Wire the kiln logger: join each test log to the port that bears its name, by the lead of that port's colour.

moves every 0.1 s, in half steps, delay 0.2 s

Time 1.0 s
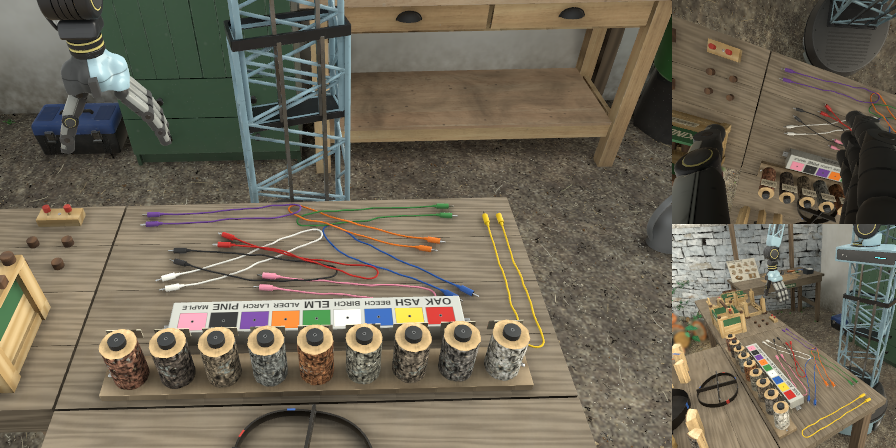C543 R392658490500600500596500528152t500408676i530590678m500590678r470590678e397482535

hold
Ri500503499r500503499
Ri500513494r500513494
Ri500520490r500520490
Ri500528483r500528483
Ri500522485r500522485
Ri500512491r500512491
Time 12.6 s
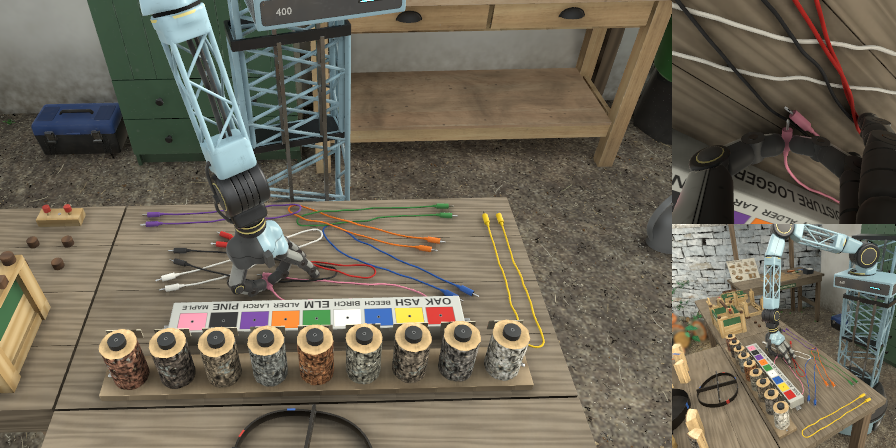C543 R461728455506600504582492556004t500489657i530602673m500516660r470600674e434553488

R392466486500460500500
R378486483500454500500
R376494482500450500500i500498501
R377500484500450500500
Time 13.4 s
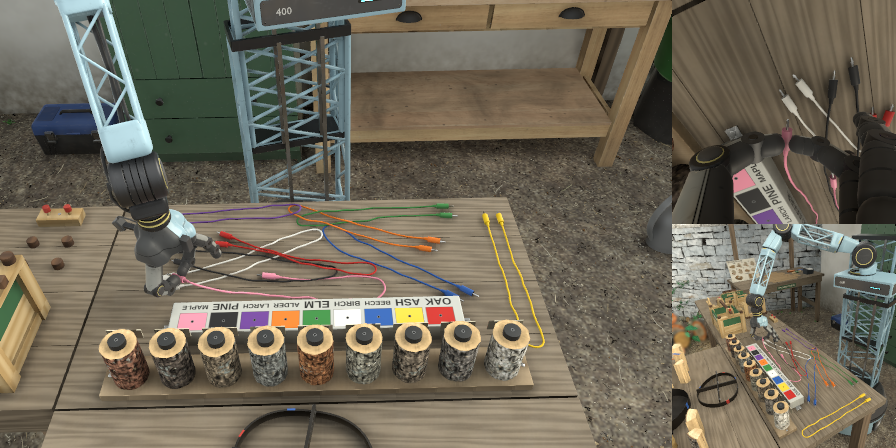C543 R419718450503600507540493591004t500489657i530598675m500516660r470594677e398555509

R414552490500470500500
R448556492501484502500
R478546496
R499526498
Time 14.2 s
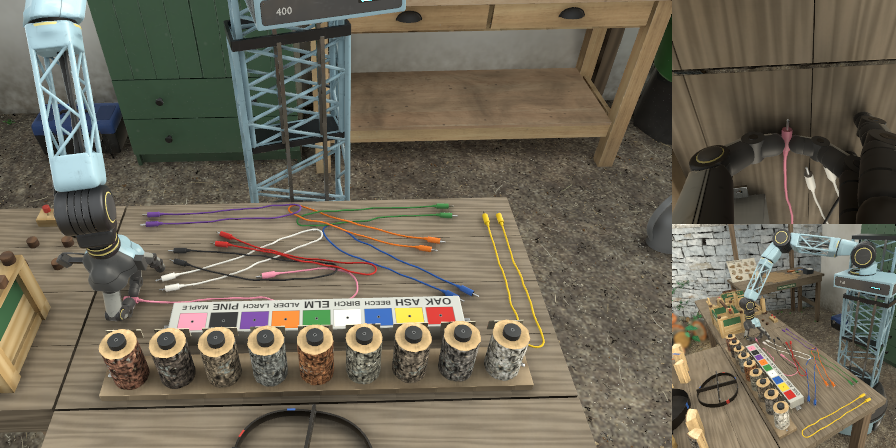C543 R393731446501600509508491599004t500489657i530599675m500516660r470596676e385574515

hold
hold
hold
hold
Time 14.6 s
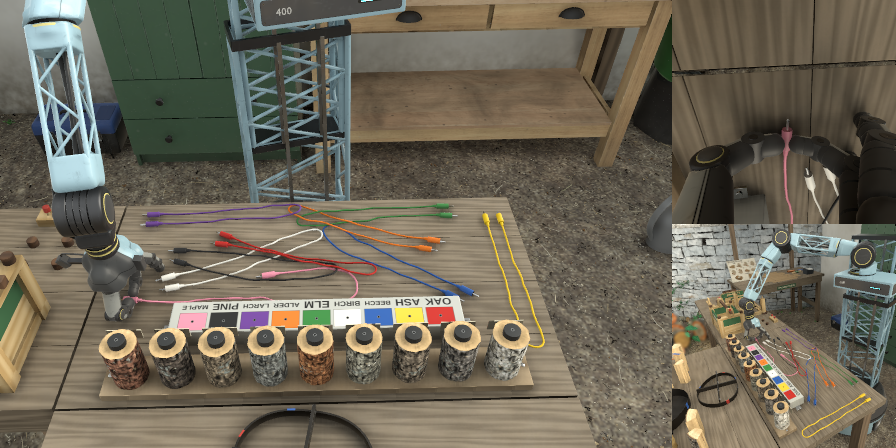C543 R392731446501599510508490599004t500489657i530598675m500516660r470595676e385575515

R500500500500500500500
hold
hold
hold
Rt500514491m500476485
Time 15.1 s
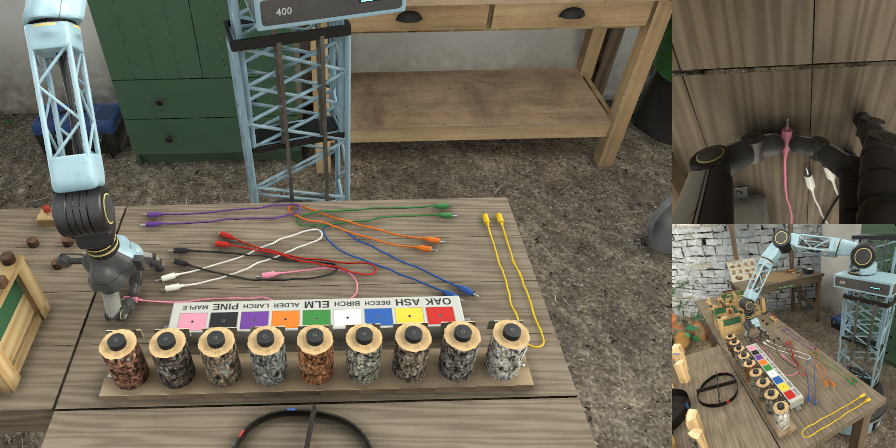C543 R392731446502599510508490599004t500489657i530598675m500516660r470595676e385575515

R502504501496500501500t500504498m500492497r500499500
R504506501494502502500t500499500m500500501r500501500
Rm500501500r500499500
R502506501t500499499r500499501
R501506502496500499500t500499499m500501499
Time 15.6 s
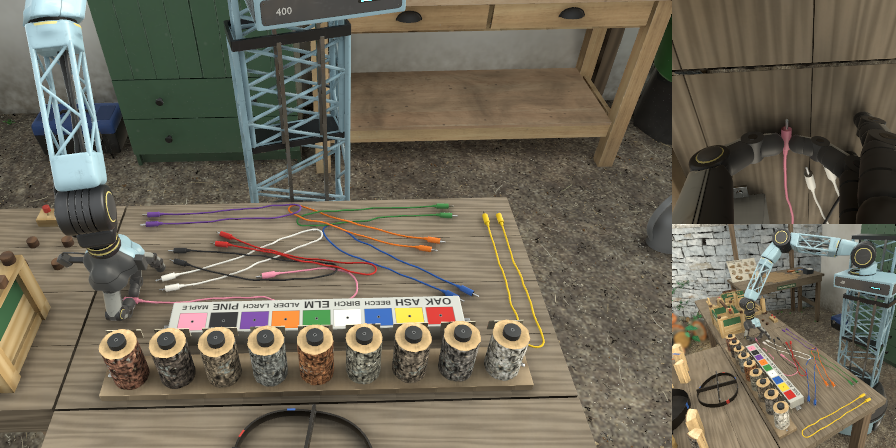C543 R393731446501600509508491599005t500488658i530599675m500516661r470597675e385574515

Rt500496500m500504500r500498501
Rt500490500i500506496m500507500r500506497
Ri500517489m500505500r500514492
Ri500519487r500515491
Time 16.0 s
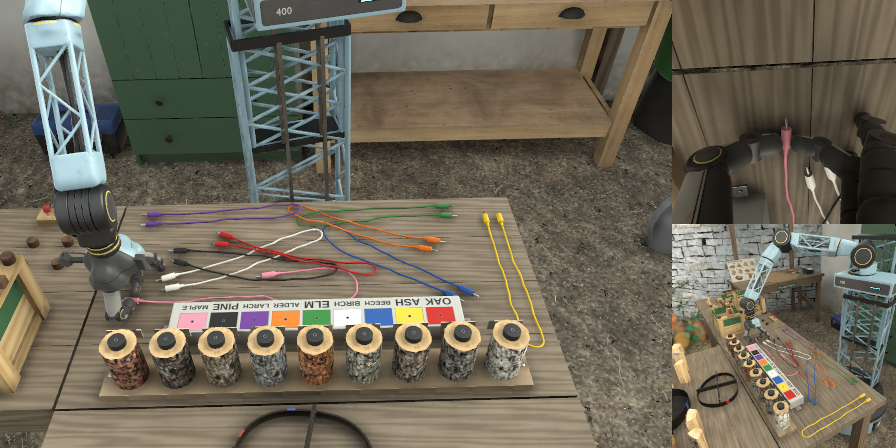C543 R393731446502600508508491599008t500486657i530599675m500518660r470597675e385574515

R500502500i500519486m500499500r500524482
Rr500517487
Rt500499501r500510492
hold
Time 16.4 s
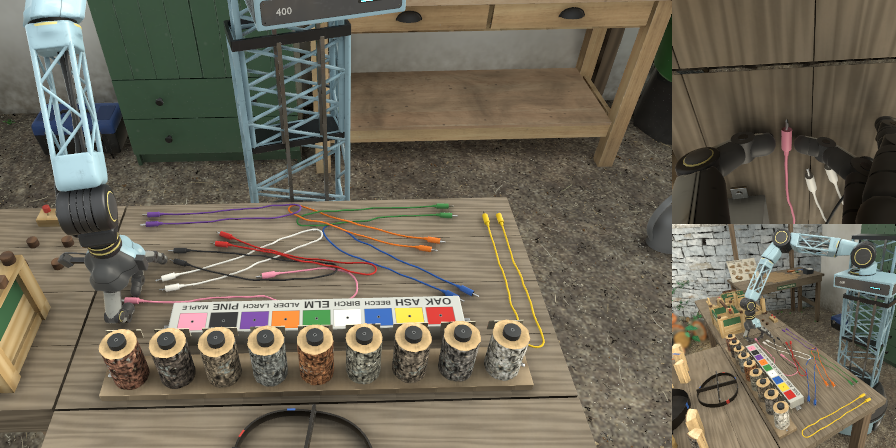C543 R393732446501600507508493599021t500477657i530620661m500522660r470619662e385574515

hold
R500498500
R500494500
R501480502
R501464502501506502500
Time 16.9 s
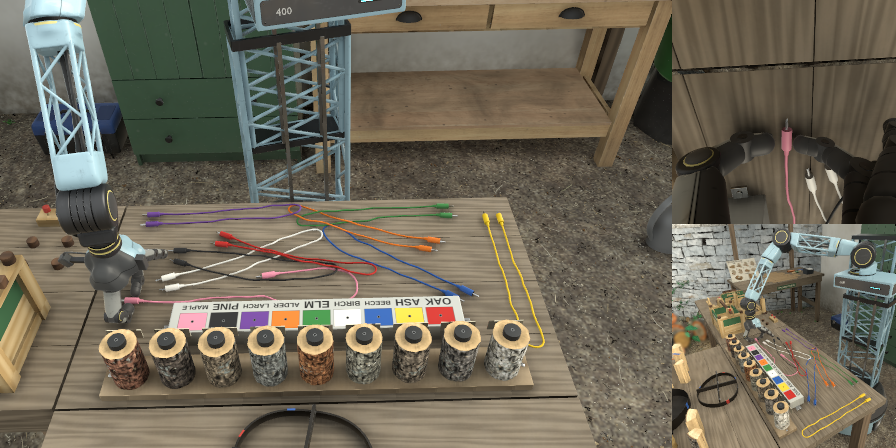C543 R393732446501600507508493599021t500476658i530624657m500521660r470624657e385574515

R501450502499524504500
R502448499497546505500
R502462499496566507500
R501476502496578507500
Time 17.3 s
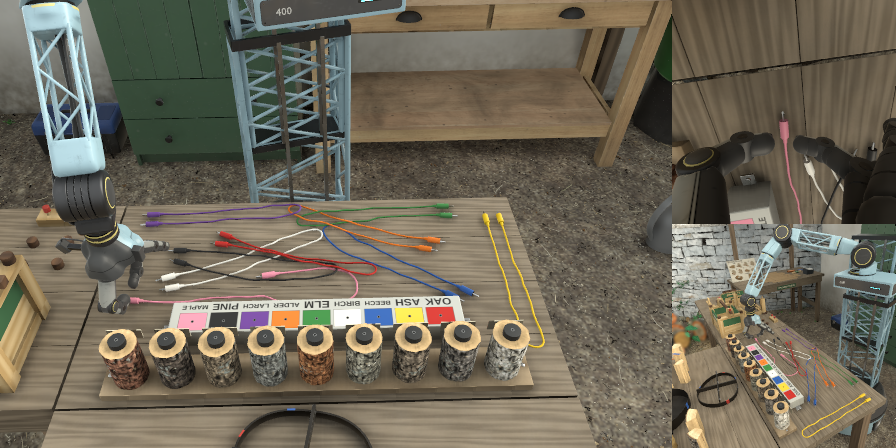C543 R393723446500600506521494598021t500476658i530624657m500521660r470624657e386567516

R502482499495582506500
R500482500493584506500
R500484500493584506500
R502484499493582506500
